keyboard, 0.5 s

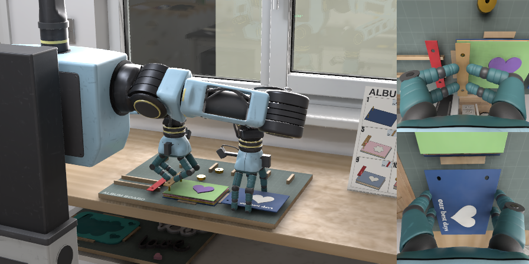R 127 681 1581, 0 100 0, 41 0 91, 107, tips 19 -62 132, 19 62 132, -19 62 132, -19 -61 132. L -69 670 1668, 0 100 0, 91 0 -41, 10, tips 19 13 109, 19 -13 109, -19 -13 109, -19 13 109. Base. Camera 1513, 0 30 95, 100 1 0

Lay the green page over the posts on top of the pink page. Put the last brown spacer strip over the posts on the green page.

R> x15 L> a2 f5 x10
